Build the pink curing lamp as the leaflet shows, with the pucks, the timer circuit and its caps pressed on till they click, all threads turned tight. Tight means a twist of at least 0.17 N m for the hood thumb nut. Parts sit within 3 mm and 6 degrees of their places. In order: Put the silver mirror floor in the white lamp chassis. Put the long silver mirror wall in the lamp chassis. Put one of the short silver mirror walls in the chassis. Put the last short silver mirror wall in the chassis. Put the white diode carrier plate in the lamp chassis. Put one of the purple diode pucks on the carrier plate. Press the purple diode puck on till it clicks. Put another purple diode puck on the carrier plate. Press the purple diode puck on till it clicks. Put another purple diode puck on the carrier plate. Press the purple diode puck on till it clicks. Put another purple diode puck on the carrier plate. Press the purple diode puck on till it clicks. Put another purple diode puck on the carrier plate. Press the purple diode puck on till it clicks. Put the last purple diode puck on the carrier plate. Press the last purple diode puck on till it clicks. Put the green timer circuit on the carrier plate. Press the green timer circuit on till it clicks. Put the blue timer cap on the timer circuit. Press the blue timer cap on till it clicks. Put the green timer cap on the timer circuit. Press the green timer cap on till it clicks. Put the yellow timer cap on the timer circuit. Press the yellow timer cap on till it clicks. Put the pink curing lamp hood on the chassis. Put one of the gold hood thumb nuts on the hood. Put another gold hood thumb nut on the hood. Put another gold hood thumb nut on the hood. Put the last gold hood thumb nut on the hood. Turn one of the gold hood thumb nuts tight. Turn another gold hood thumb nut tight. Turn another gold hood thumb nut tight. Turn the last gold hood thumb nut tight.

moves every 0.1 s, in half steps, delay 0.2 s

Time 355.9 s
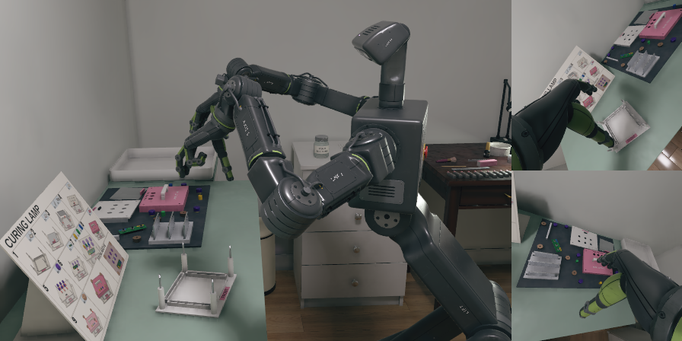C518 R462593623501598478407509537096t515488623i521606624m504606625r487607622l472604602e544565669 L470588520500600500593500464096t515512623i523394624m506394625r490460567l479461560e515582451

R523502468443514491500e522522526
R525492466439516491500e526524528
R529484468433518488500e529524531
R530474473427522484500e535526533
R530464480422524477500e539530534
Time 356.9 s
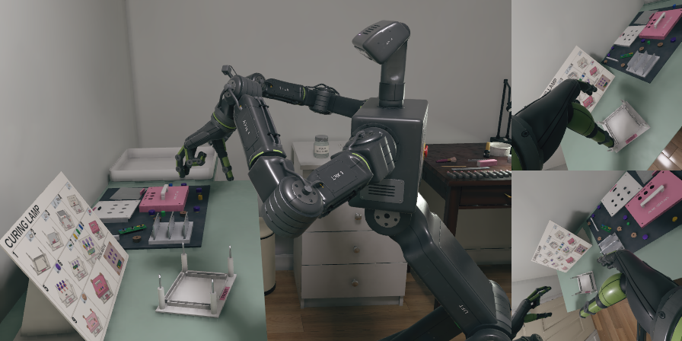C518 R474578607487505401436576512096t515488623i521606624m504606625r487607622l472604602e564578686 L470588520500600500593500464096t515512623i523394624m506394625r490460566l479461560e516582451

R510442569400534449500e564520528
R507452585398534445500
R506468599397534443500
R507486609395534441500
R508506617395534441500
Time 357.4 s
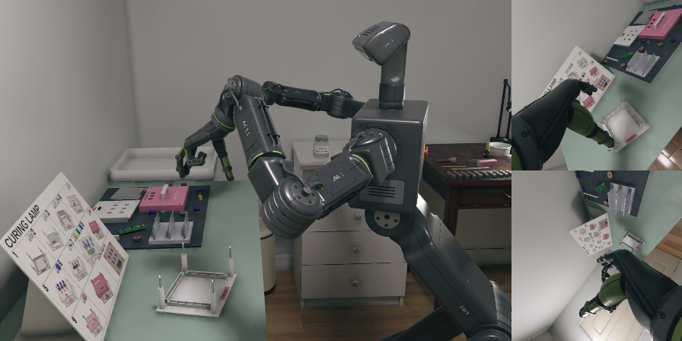C518 R474561627442442443470580449096t515488623i521606624m504606625r487607622l472604602e581584693 L470588520500600500593500464096t515512623i523394624m506394625r490460566l479461560e515582451

R514524620393536441500
R522542620393536441500
R534552621396540445500
R549552629400546451500
R570540639405554458500
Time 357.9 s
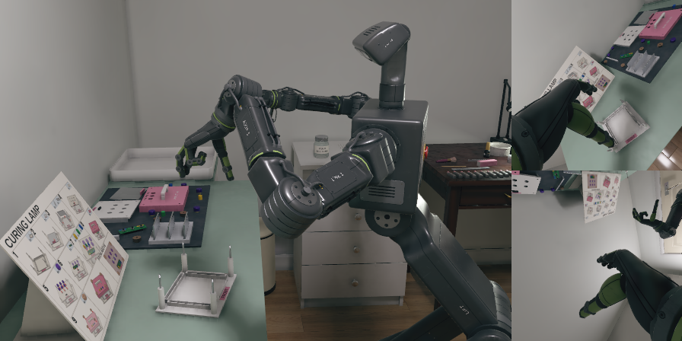C518 R477568663407472524471514405096t515488623i521606624m504606625r487607622l472604602e602584696 L470588521500600500593500464096t515512623i523394624m506394625r490460566l479461560e515582451

R596524647413562466500
R618510643420568475500
R632508624423568481500
R642512601427566486500
R646520577431562490500
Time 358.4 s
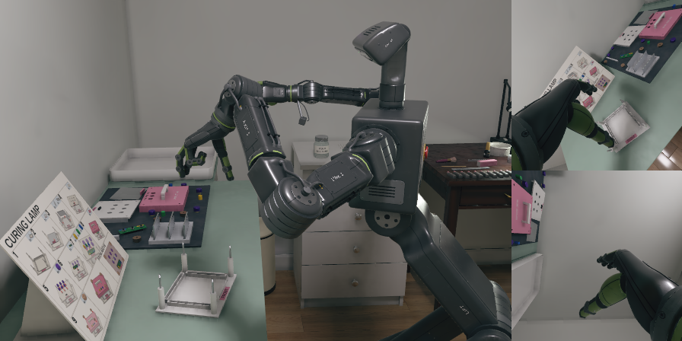C518 R503580703438541566422462450096t515488623i521606624m504606625r487607622l472604602e628577692 L470588521500600500593500464096t515512623i523394624m506394625r490460566l479461560e515582452

R644524555434560492500
R641528540440558493500
R634530528444556493500e568494454
R627530517450552496500e560500453
R618528510456550496500e552498454
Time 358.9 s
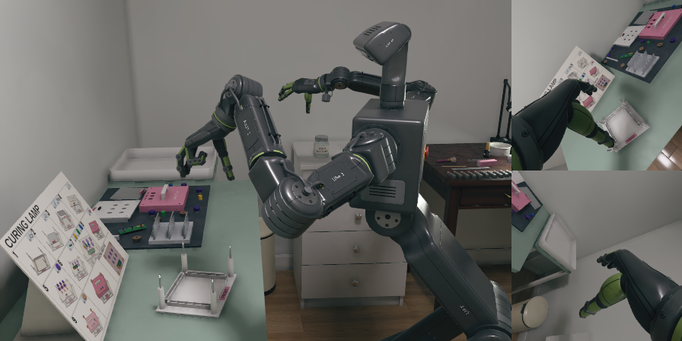C518 R544589719479584550412462527096t515488623i521606624m504606625r487607622l472604602e651574679 L470588521500600500593500464096t515512623i523394624m506394625r490460566l479461560e515582452

R608524503460546497500e546496456
R599520494464542497500
R585516489470538497500
R573514486474532498500
R561510487478526498500
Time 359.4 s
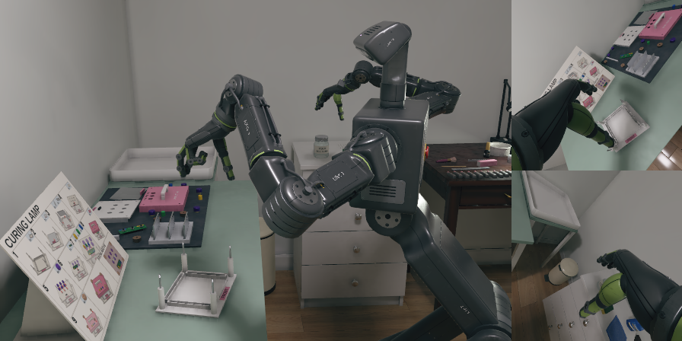C518 R576596718497598519434484574096t515488623i521606624m504606625r487607622l472604602e664572666 L471588521500600500593500464096t515512623i523394624m506394625r490460566l479461560e515582451

R549506488482522498500e516500477
R535504489486518499500e511504485
R525504490490512499500
R515502493494508499500
hold
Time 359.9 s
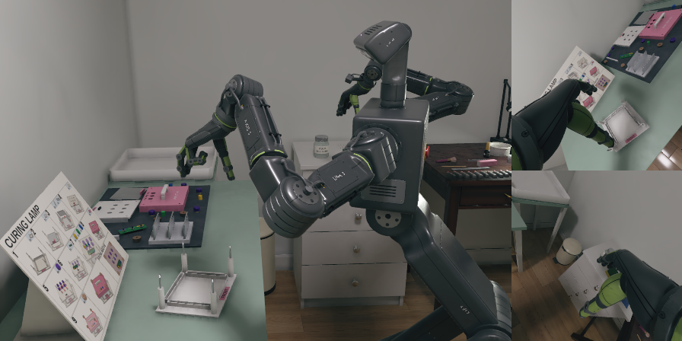C518 R590599714499600502452498588096t515488623i521606624m504606625r487607622l472604602e669572660 L471588521500600500593500464096t515512623i523394624m506394625r490460566l479461560e515582451

hold
hold
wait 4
B501499499
B505494496
B511486492
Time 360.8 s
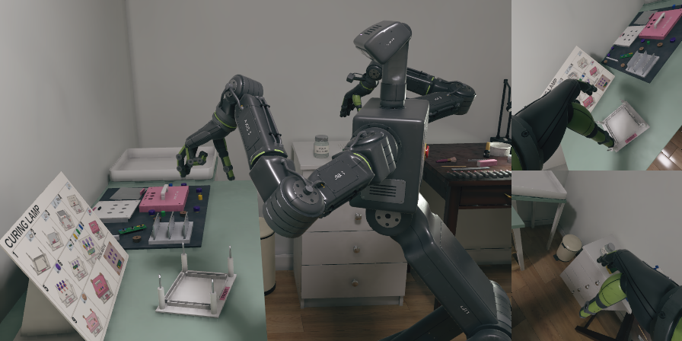C518 R592599713500600500454499589096t515488623i521606624m504606625r487607622l472604602e669572659 L471588521500600500593500464096t515512623i523394624m506394625r490460566l479461560e515582452

R495502508 B518478487
B524471482
B529464478
B534458475
B537454472
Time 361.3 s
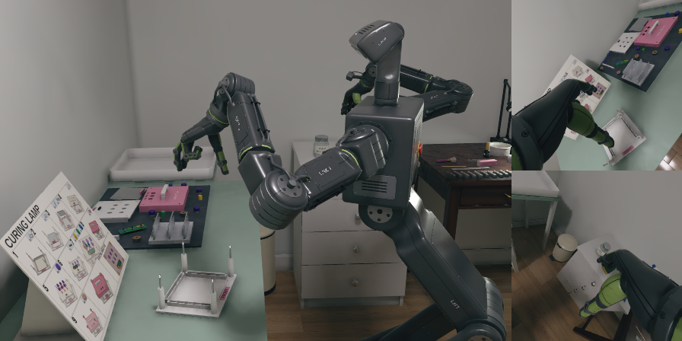C518 R594599726500600501459499591096t515488623i521606624m504606625r487607622l472604602e669572672 L464588540500600501591500459096t515512623i523394624m506394625r490460566l479461560e503582473

B539451469
B540449468
B541448468
B541449469
B539451470
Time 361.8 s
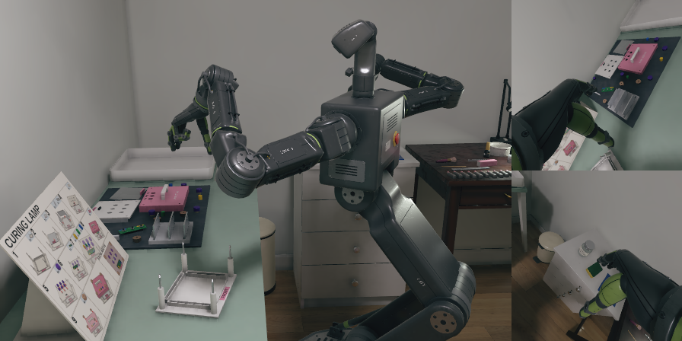C518 R603599758500600501469499595096t515488623i521606624m504606625r487607622l472604602e672572695 L453588587500600500586500449096t515512623i523394624m506394625r490460566l479461560e485582516

B536454472
B533458475
B529464478
B524471482
B518478486
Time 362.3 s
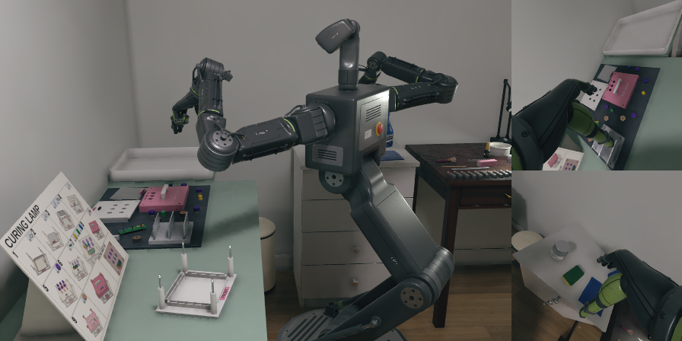C518 R616599787500600500480500598096t515488623i521606624m504606625r487607622l472604602e677572716 L448588634500600500580500440096t515512623i523394624m506394625r490460566l479461560e472582558

B512486491
R501496492500500500500 B505494496
hold
hold
hold
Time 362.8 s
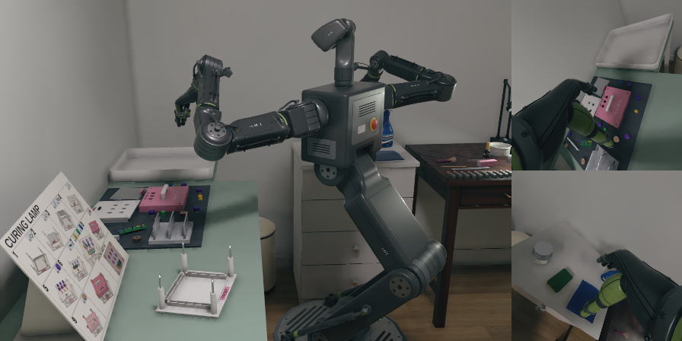C518 R620599797500600500483500599096t515488623i521606624m504606625r487607622l472604602e678572722 L447588650500600500578500437096t515512623i523394624m506394625r490460566l479461560e469582569

hold
R497500506
hold
hold
hold
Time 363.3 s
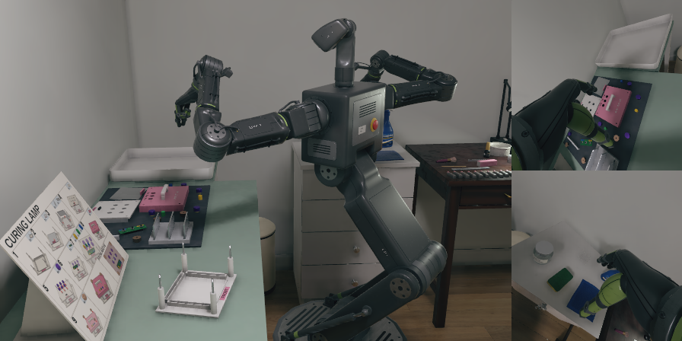C518 R620599796500600500483500599096t515488623i521606624m504606625r487607622l472604602e678572722 L447588649500600500578500437096t515512623i523394624m506394625r490460566l479461560e469582569

L473510512500492500500t500497501i501504501m500504500
L446522525500484500500t500488501i500515501m500512500
L422532537500478500500m500512500
L406538544500474500500t500488500i500511500m500512500
L398544547500470500500t500489500i500511500m500512500
